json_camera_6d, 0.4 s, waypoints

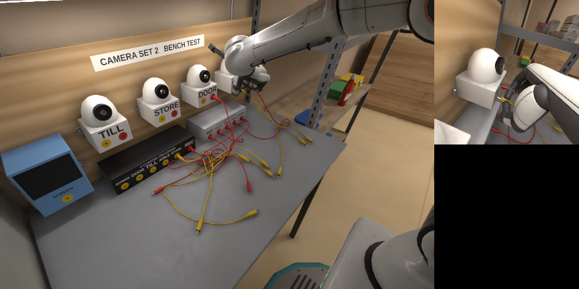R 100 -223 857, -16 45 88, 69 -59 43, 0, tips 24 52 155, 26 77 157, 9 64 88, -14 62 79, -32 60 72. Base. Camera 1344, 0 -78 -63
{"arm": {"position": [0.100, -0.223, 0.857], "rotation": [-0.711, -0.670, 0.215, 0.685, -0.591, 0.426], "gripper": 0.000, "thumb": [0.024, 0.052, 0.155], "index": [0.026, 0.077, 0.157], "middle": [0.009, 0.064, 0.088], "ring": [-0.014, 0.062, 0.079], "little": [-0.032, 0.060, 0.072]}, "base": [0.000, 0.000, 0.000]}

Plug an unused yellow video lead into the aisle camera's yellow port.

{"arm": {"position": [0.100, -0.223, 0.859], "rotation": [-0.708, -0.672, 0.217, 0.689, -0.589, 0.423], "gripper": 0.000, "thumb": [0.030, 0.078, 0.140], "index": [0.032, 0.052, 0.139], "middle": [0.009, 0.064, 0.088], "ring": [-0.014, 0.061, 0.079], "little": [-0.031, 0.060, 0.072]}, "base": [0.000, 0.000, 0.000]}
